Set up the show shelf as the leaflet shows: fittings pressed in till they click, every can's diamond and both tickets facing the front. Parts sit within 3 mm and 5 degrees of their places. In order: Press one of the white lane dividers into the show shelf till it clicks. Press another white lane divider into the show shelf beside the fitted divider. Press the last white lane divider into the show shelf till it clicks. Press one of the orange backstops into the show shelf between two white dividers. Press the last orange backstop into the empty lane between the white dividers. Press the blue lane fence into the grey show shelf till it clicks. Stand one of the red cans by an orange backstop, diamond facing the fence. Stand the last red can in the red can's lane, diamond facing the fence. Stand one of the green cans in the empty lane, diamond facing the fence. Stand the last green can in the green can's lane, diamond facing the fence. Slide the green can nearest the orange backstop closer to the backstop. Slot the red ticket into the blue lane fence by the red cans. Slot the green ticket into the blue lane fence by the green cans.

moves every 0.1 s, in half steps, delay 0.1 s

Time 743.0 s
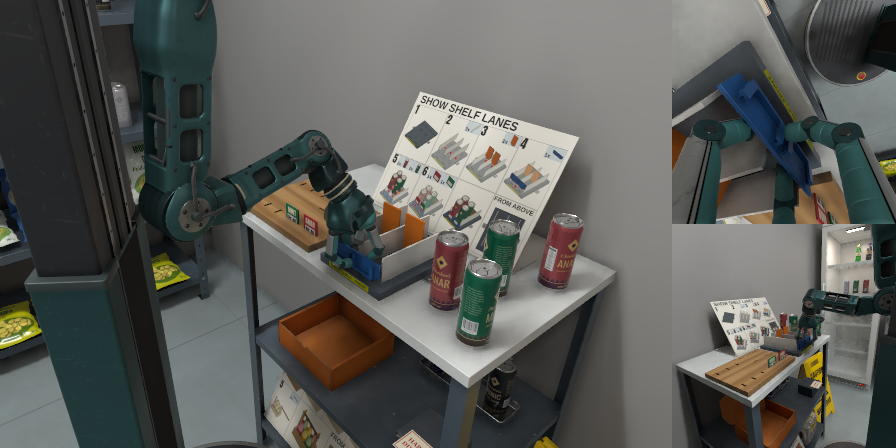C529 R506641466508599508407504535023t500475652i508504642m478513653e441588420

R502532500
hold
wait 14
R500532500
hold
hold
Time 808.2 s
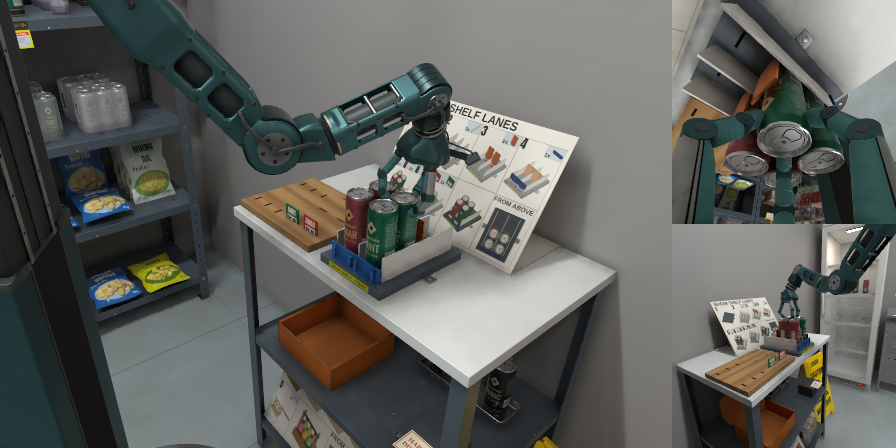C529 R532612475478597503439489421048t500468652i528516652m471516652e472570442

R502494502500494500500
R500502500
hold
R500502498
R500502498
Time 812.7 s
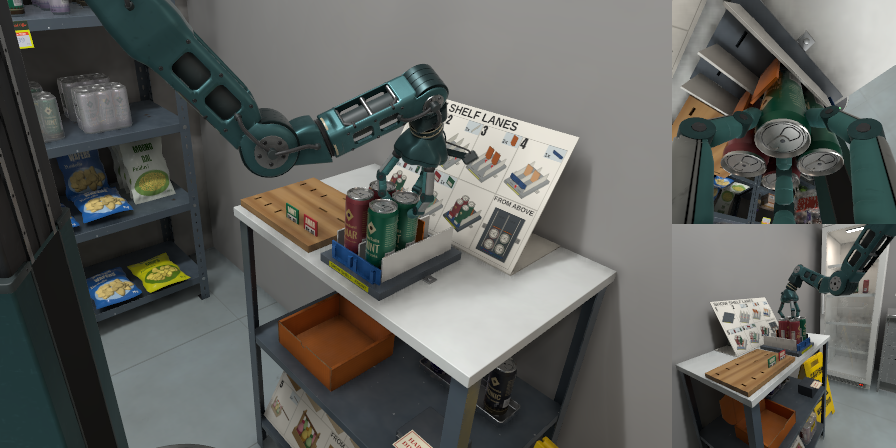C529 R531612475480598503441491420048t500466652i528516652m474515652e470571442

R500498498500500498500
R498496498500502494500
R498500500i477485489
R500504500i477485489
R500506500i477485490m523486489
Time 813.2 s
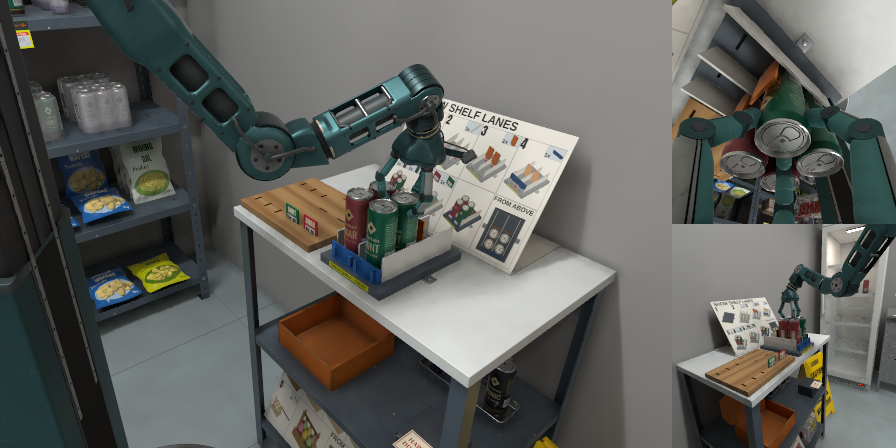C529 R531612475483598503440492420048t500466652i528516652m474515652e469572442

Ri477485490m523486489
Ri477485490m522486489
Ri477485490m522486489
Rt500515495i482488493m517489493
R496504498t500505498i494496498m506496498
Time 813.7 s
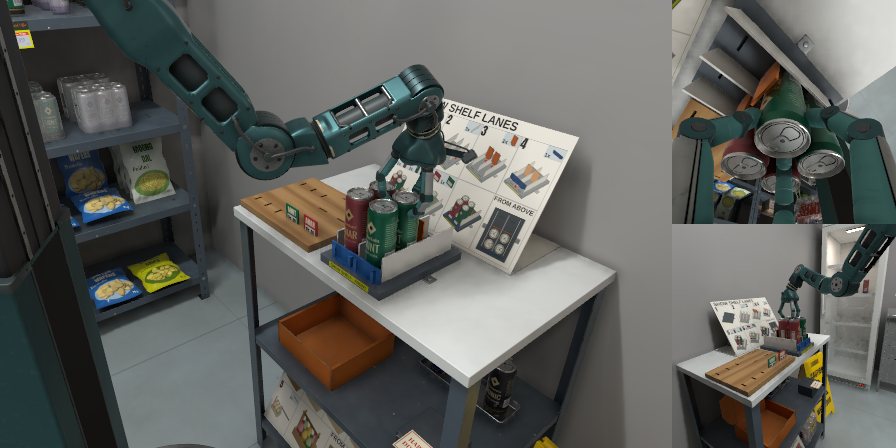C529 R531612475483599503440493420048t500466652i528516652m474515652e469572442

R496502498t500499500i501500500m499500500
Rt500499500i501501500
Rt500499500i501501500m499501500
Rt500498500i502501500m498501500
Rt500496500i504502500m495503500
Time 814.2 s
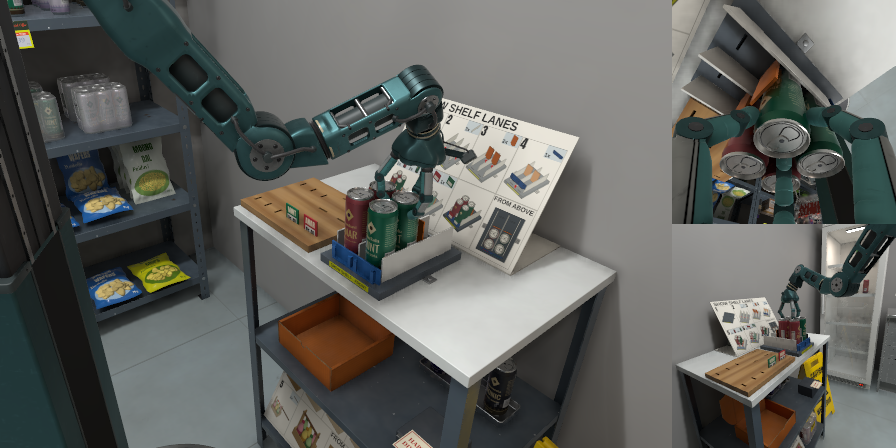C529 R531612475483599503440492420053t500463652i530517652m473516652e469572442

Rt500496500m494504500
R500498500
Rt500501500
hold
hold
R500498500
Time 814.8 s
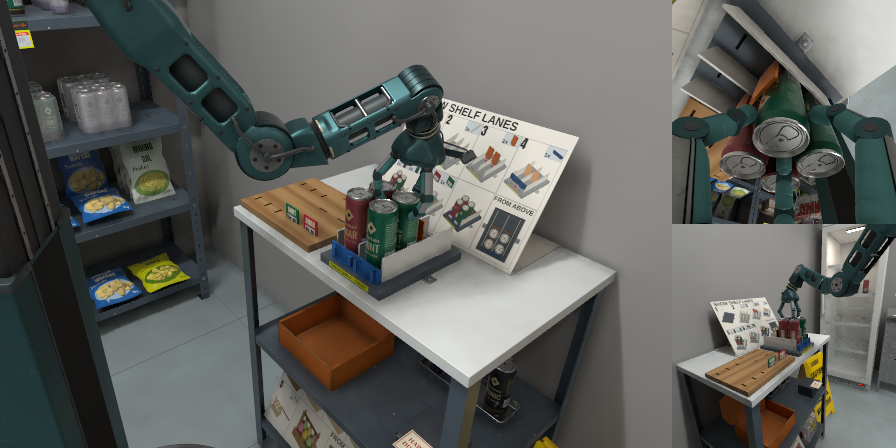C529 R531612475483598503440492420062t500460652i534520652m466520652e469572442

hold
hold
hold
R500484500
R500468500
R500460500502498500500
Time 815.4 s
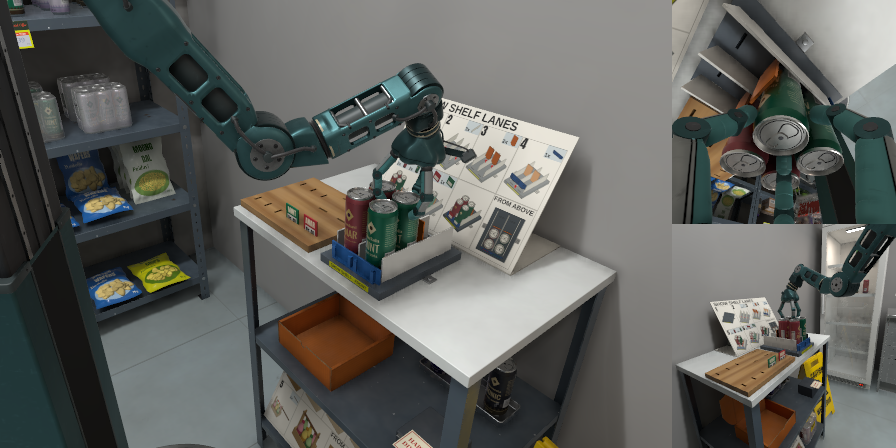C529 R531611475483598503440492420062t500460652i534520652m466520652e469572442

R496458502502498498500
R479460509505492492500
R453464521509484485500
R424476535514474475500
R401488545520464465500
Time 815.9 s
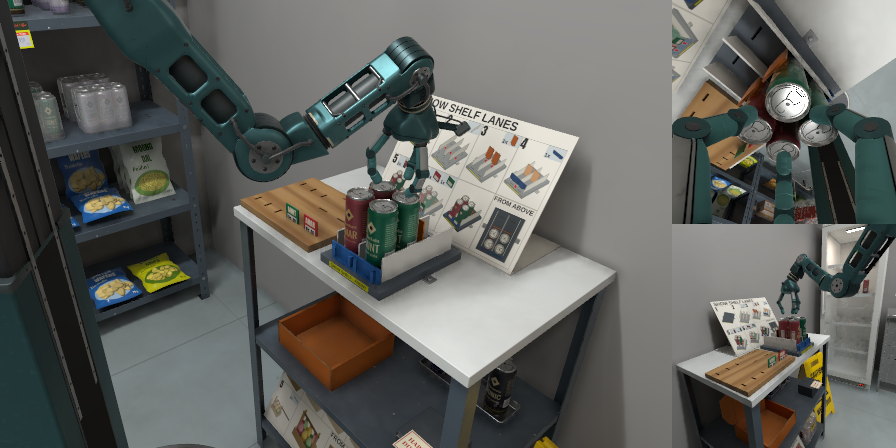C529 R526600477489599507445500416062t500460652i534520652m466520652e466574442

R389502551521458456500
R385514552519454451500
R389530551515456449500
R397548551511460451500
R413572544509466455500
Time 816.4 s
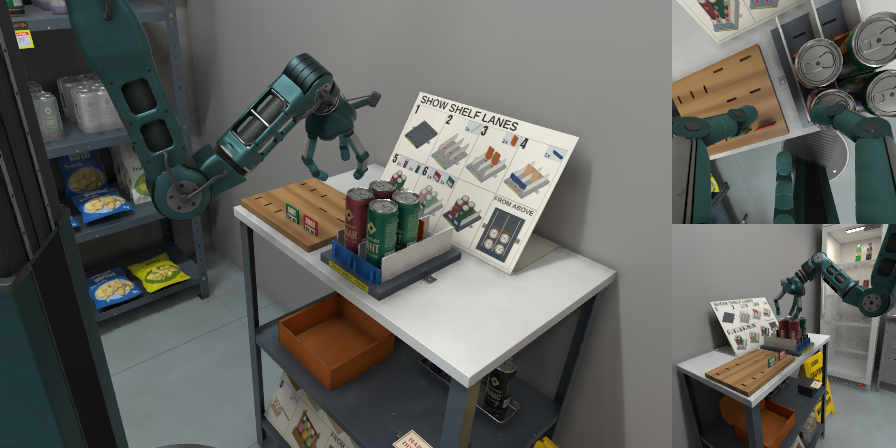C529 R498601491525593526488529405062t500460652i534520652m466520652e432588434

R430590535505472462500
R453602521502478472500
R473600512503486480500
R488580505501492486500
R496554500499496492500
